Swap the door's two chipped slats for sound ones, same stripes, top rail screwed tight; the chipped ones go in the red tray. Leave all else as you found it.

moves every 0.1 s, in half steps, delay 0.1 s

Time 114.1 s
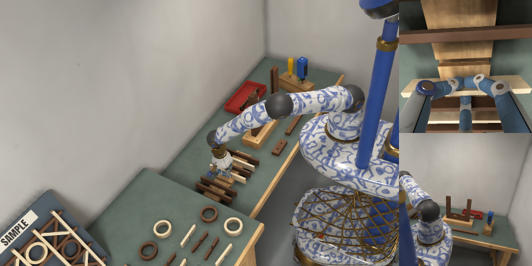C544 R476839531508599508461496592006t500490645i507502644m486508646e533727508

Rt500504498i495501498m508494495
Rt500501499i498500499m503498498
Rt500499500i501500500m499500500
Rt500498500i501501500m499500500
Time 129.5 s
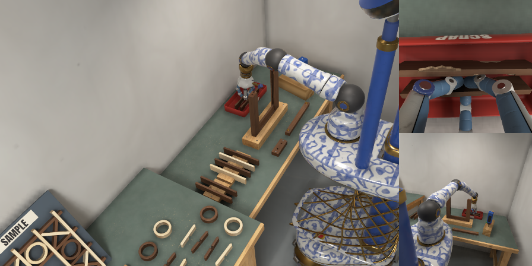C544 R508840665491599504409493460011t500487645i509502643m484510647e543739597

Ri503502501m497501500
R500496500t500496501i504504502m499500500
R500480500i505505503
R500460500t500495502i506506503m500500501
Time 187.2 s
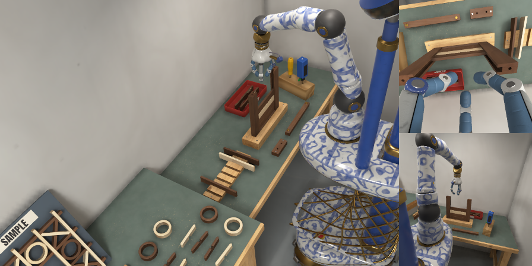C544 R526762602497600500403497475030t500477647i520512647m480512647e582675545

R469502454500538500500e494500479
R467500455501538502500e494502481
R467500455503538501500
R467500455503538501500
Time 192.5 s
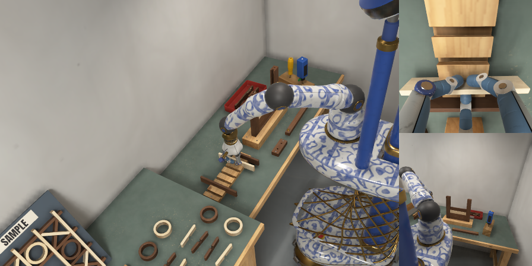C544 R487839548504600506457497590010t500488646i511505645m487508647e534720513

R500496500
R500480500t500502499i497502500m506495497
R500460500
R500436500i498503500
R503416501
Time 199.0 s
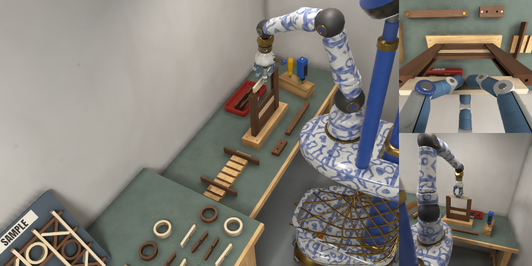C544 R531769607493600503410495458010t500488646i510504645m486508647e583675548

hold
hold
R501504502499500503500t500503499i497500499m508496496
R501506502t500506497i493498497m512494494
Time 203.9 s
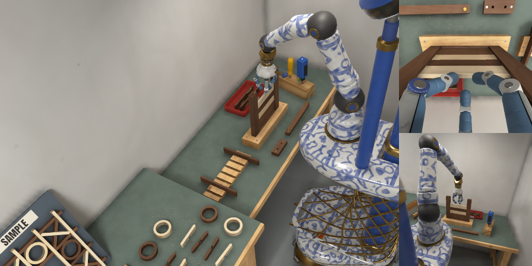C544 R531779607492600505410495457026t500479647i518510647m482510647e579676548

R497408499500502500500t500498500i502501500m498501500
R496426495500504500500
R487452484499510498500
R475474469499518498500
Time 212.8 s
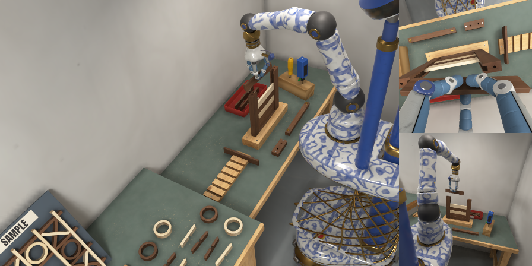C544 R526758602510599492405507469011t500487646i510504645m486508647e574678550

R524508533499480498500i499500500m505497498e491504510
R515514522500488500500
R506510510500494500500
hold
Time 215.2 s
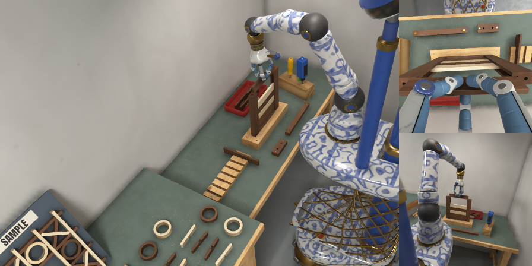C544 R530768608512599490409507460011t500487646i510504645m486508647e570680553

R498500501502494506500
R500500500506496509500
R502500499507498512500
R505500496508500514500
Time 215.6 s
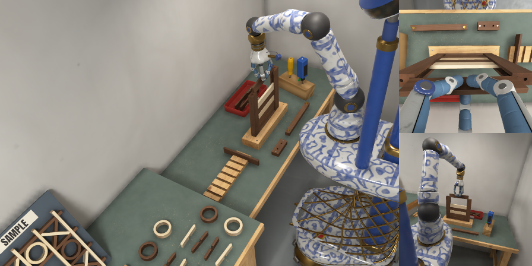C544 R530768608507600493410503457011t500487646i510505645m485508647e574678552

R507502495510502515500
R507506495510504513500
R505506496506502510500
R502504499i498500500
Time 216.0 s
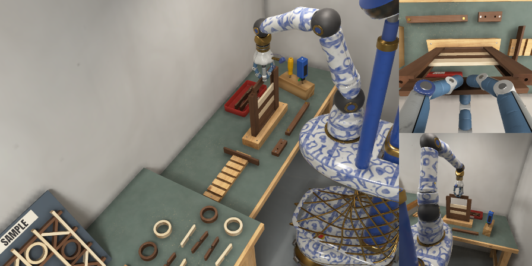C544 R531769607497600499409497458011t500487646i510505645m485508647e581676550

R500502500501500504500
hold
hold
R500504500498500501500t500502499i497500498m507497497
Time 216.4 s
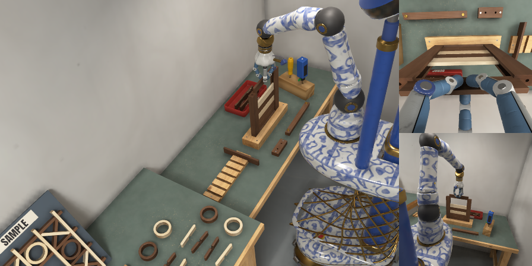C544 R531769607495600500409495458011t500487646i510504645m485508647e582675550

R501508502496500501500t500504498i494499497m509495496
R501506504496500501500m510495495
R501502504t500505498i494499498m511495495
R500504500504500499500
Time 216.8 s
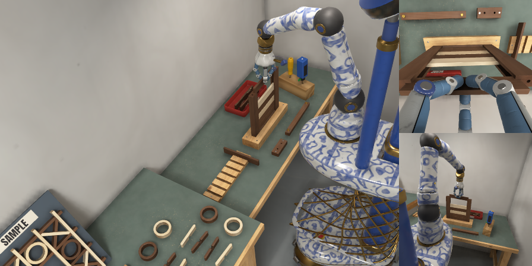C544 R531771608494600498409494459009t500488645i509504644m486507647e581676551

R499508498507500495500
R499510498m510494495
R499516498t500502499i496500498m509494495
R501528497i496501498
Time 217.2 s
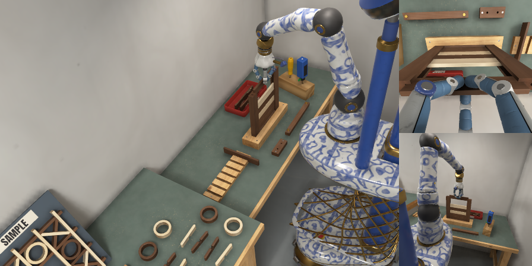C544 R531772608496600501409497458008t500489645i508503645m486508647e580676550

R502540499
R502548499
R501552497t500504498i495501499m510494495
R501544497i494501498m511493494
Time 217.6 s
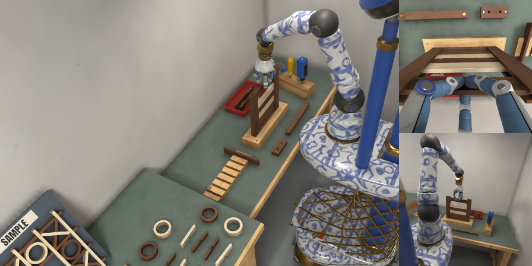C544 R531783607496600501409497458008t500489645i508503644m486507647e575678552

R501532497t500505497i493500497m513492493
R500516500i493501497
R500506500m512493494
Rt500504498
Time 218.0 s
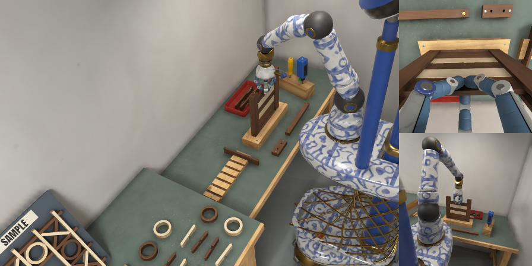C544 R531787607496600501409497458007t500490644i508502644m486507646e573679553

hold
R500500500
hold
hold
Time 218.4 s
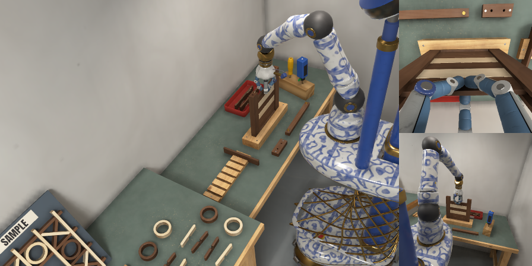C544 R531787607496600501409497458007t500490644i508502644m486507646e573679552

hold
R500500500i493502498
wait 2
Rm512492493
Ri494500498
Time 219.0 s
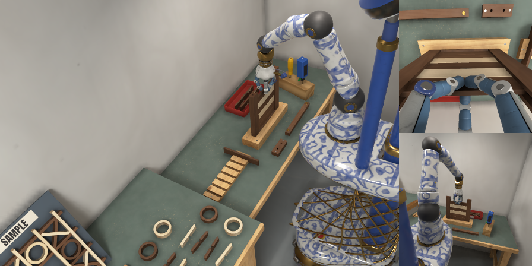C544 R531787607496600501409497458007t500490644i508503644m486507646e573679552

Rt500502499i497501499m506496497
Rt500499500i500501500m500500501
Ri501501500m499501500
Rt500498500i502501500m499501500
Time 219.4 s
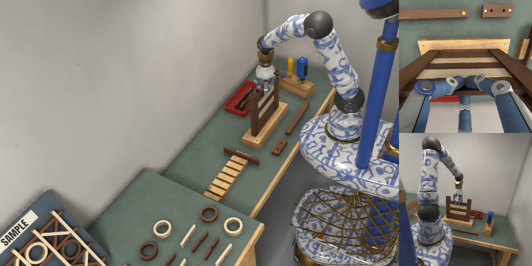C544 R531787607496600501409497458010t500489645i508503644m484508647e573679552

Rt500497500i502502500m499501499
Rt500496500i503502500m498501499
Ri503502500m497501499
hold
Ri503502500m499501500
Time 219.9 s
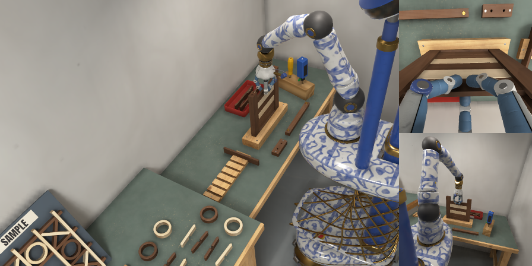C544 R531787607496600501409497458017t500485645i512505644m481509646e573679552

Rt500498501i504503501m501500500
R500486500t500497502i504504502
R500468500t500495501i504504502m501500500
R500442500t500496501i504503501m500501500
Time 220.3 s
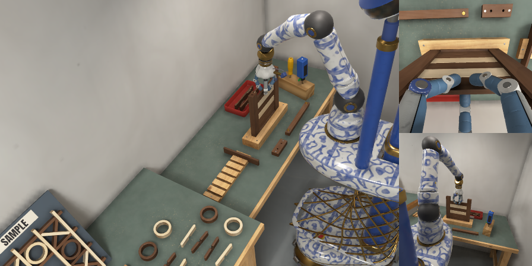C544 R531784607496600501409497458022t500482646i516508646m482510646e575678552

R500420500i502502501
R500414500t500497501i503502501m498502501
R499422498500502500500t500498500m499501500
R493440492500508500500t500498500i502501500m498501500
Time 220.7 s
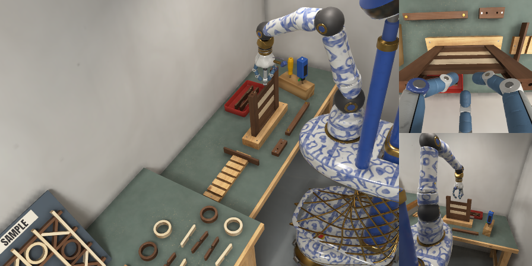C544 R531767607496600501409497459028t500478647i519511647m481511647e584675550

R485460478500518500500
R476478467500528500500
R468492459500534500500
R465500456500538500500
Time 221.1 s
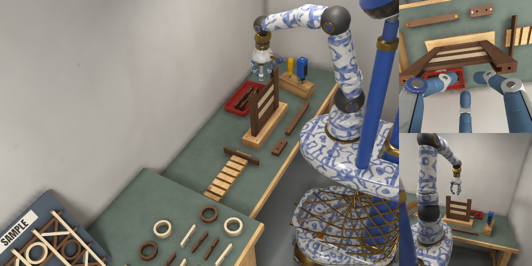C544 R526762601496600503403497476030t500477646i520511646m480511646e586674548

R464502454500540500500
R466502453500540500500
R466502453500540500500
R467500455501538502500
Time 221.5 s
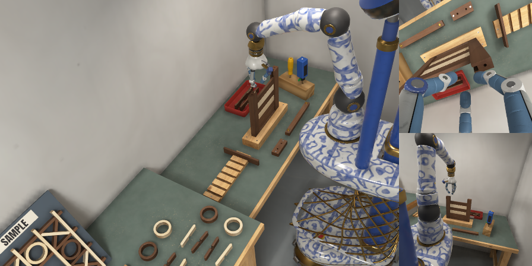C544 R519762591498600504400497504030t500477646i520511646m480512646e584674545

R466500453501540502500
R466500453500540500500
R464502454500540500500
R464502454500540500500
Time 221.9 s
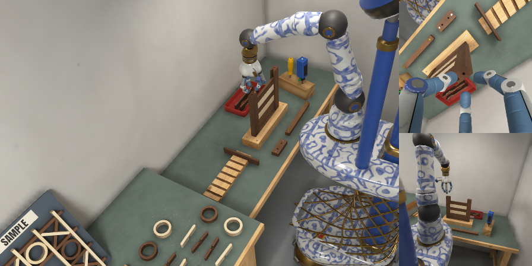C544 R511762580499600505407497536030t500477646i520511646m480512646e581675543

R464500454501538502500
R467500455501538502500e476508477
R467502455501540502500
R466504453500540500500
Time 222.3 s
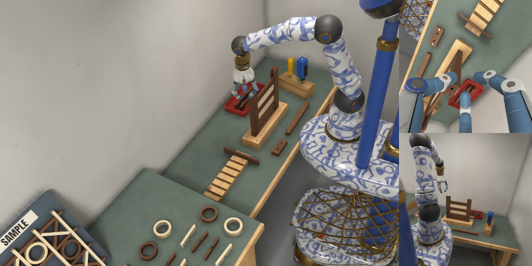C544 R505763572500600506419497558030t500477646i520511646m480512646e576677538

R465508456500540500500
R467522455500538500500
R468540457501538502500
R472562464501532502500
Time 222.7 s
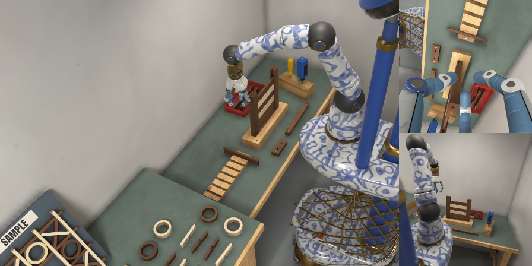C544 R498767563503600506438497579030t500477646i520511646m480512646e569680533

R482582477500520500500
R490598487500512500500
R494606490499510503500
R496610491499510503500
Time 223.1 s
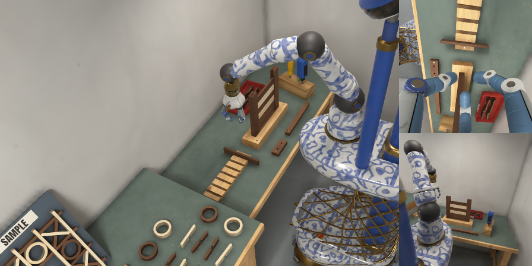C544 R495787559504600506449497586030t500477646i520511646m480512646e560686530

R497612493500508500500
R495612493500508500500e442548485
R494612491501508502500
R495608493501506502500
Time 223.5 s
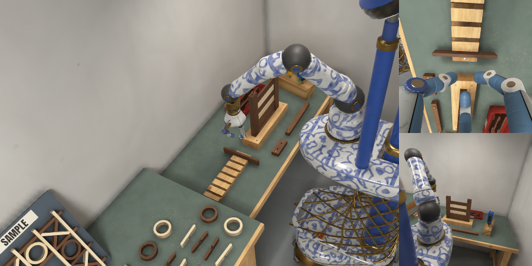C544 R494810557504600506454497589030t500477646i520511646m480512646e547696527

R498600494499504503500
R499584496499504503500
R500560500
R500534500
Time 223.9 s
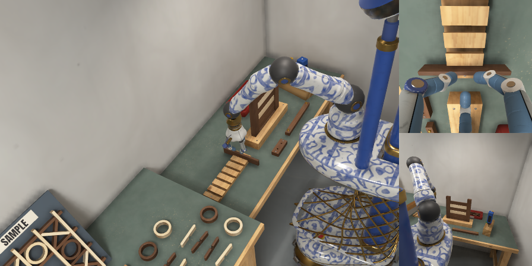C544 R493828556504600506457496590030t500477646i520511646m480512646e539705528

hold
hold
hold
hold
R501520502
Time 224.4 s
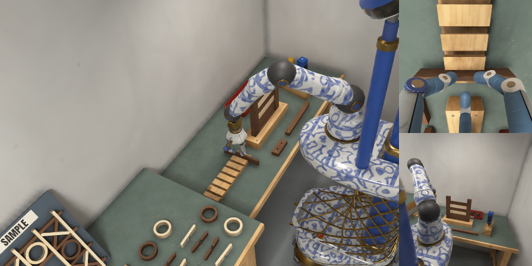C544 R493830556504600506457496590030t500477646i520511646m480512646e538706528

R503538501t500502500i498499500m502499500
R501544502t500503499i496498499m503498499
R501536502t500502500i499499500m501499500
R500520500t500502499i497498499m503499499
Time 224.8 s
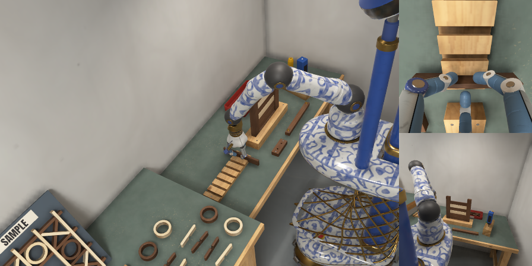C544 R493837556504600506457496590026t500479646i518510646m481511646e534711529

R500508500t500504499i495497498m505497498
Rt500499501i501501501m500500501
R500500500t500500501i500500501m500500501
Rt500502501i498499501m501499501
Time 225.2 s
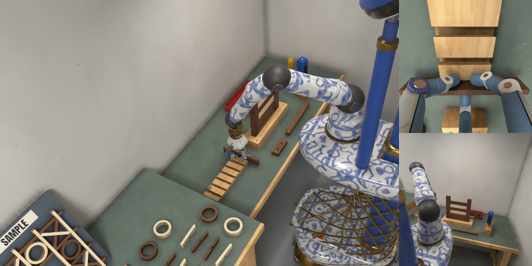C544 R493839556504600506457496590022t500481646i516509646m483510646e534711530

Rt500503501m503498501
Ri496498500m504498500
Rt500504500i496498500m504498500
Rt500501500i499500500m502499499
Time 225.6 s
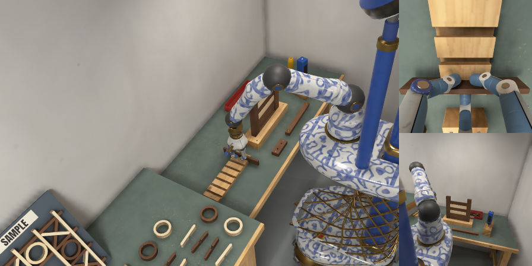C544 R493839556504600506457497590016t500484647i513507647m486508647e534711530

Rt500503498i496498497m505497497
Rt500503498i495497497m507496496
Rt500505498i494497497m507496497
Rt500504499
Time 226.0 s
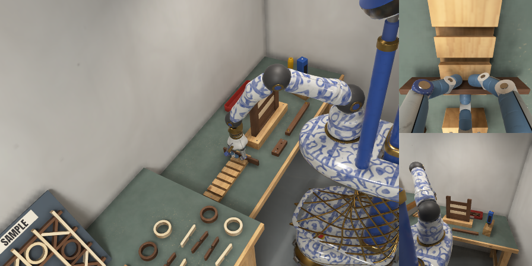C544 R493839556504600506457496590012t500486645i511505645m486508646e534711530

Rm507496497
hold
hold
R500480500t500501499i498501500m506496497
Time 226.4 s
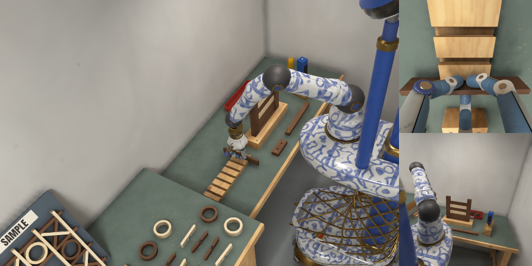C544 R493839556504600506457496590010t500487645i510504645m486508647e534711529

R500458500i498502500
R500434500
R503418501t500501500
R501400504499498498500i498502500m505496498
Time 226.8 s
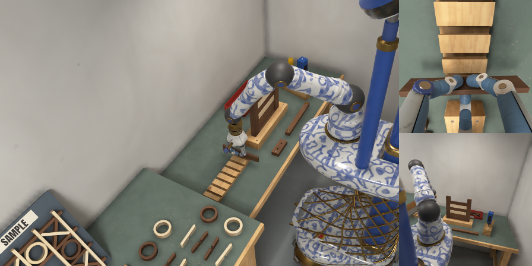C544 R493829556503600506457496590011t500487645i510505645m486508647e540703528

R503392503499496498500
R505388507499494498500
R505386507499492498500i498500499m505497497
R504388509499492498500e555456502
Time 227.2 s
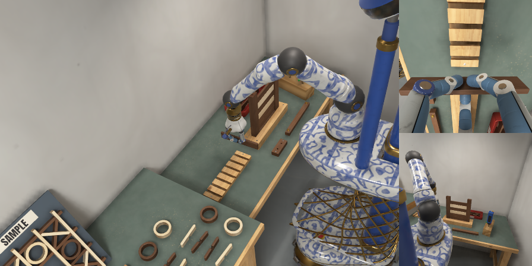C544 R494806557503600505454497589011t500487646i510505645m486508647e552691529

R503386507499492498500
R505388507499492498500m505497498
R506386509499492498500
R506392510499492498500
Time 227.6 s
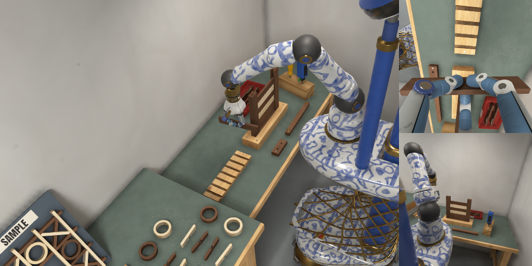C544 R496780559503600505448498585011t500487646i510504645m486508647e563683531

R507396512499490498500
R513412523497480499500
R522430532495470498500
R528454543495464498500
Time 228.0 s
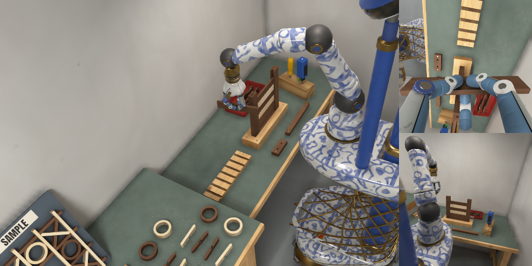C544 R498763562503600503439499579011t500487646i510504645m486508647e571679536

R531474546495462498500
R534490547495462498500
R533496545495462498500
R534498547495460498500
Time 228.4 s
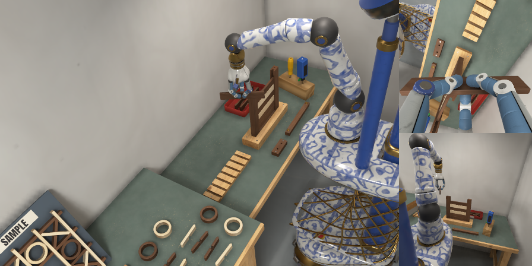C544 R504758572503600500420502559011t500487646i510504645m486508647e575677540

R534500547495462498500
R534500547495462498500
R532500547495460498500
R531498546495460498500
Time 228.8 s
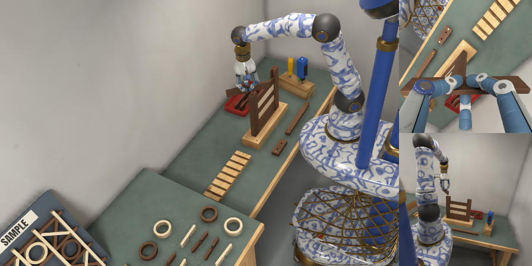C544 R511757581504600497406505534011t500487646i510504645m486508647e577676544

R534500547495460498500i498502500
R534498547495462498500
R533498545495462498500
R531500546495460498500
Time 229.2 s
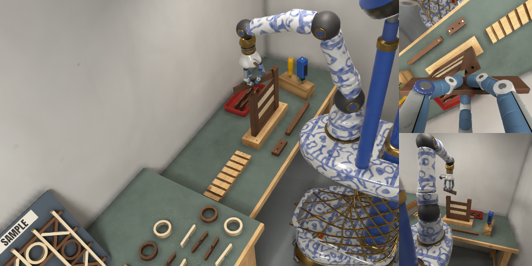C544 R518757591506600494400507506011t500487646i510505645m486508647e578676548

R531500546495460498500
R534500547495460498500e492504512
R534500547496462500500e492504512
R530500542497464499500
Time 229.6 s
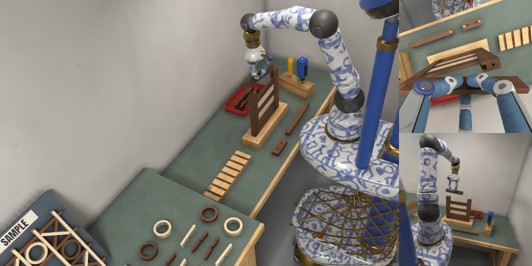C544 R525757601509599492403507477011t500487646i510505645m486508647e576677551

R526500537497468497500
R520506529497476499500
R514512518497486499500
R507510508500494500500
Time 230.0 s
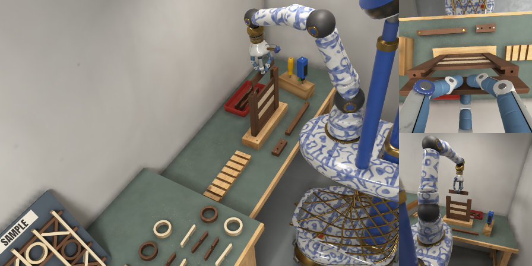C544 R531759608511599492410506457011t500487646i510505645m486508647e575678553

hold
hold
hold
R500514500501500497500
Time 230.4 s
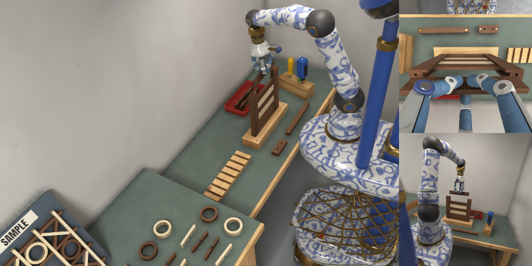C544 R531759608511599492410507457011t500487646i510505645m486508647e575678553

R500528500502500495500
R498532501
R498528501501502497500
R500520500501502497500
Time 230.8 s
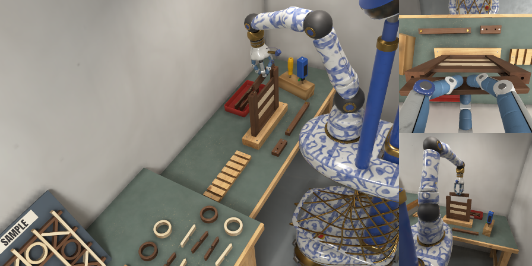C544 R531765608514599493410509457011t500487646i510505645m486508647e572679554

R498512501
R494504502
R491502506
R493500503
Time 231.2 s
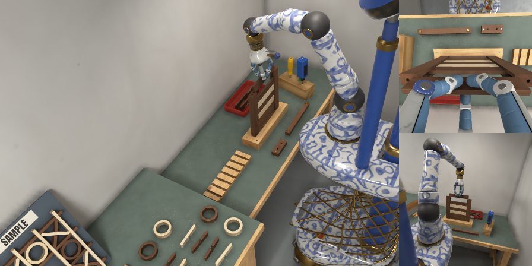C544 R530767609515599493410510457011t500487646i510505645m486508647e571680554

R497500497
R501498493501502502500i498500499
R503500492501504504500
R504502494499504507500
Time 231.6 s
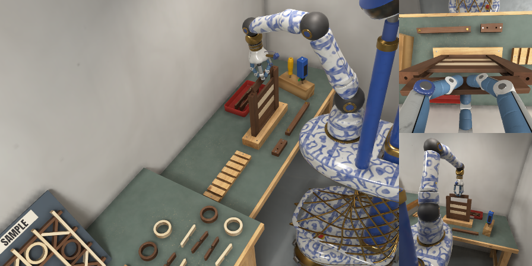C544 R529767608514599494410510458011t500487646i510504645m486508647e572680554

R504504499495502509500i499501500
Ri499502500m506498498
R501502502497498503500
R498500501500494504500
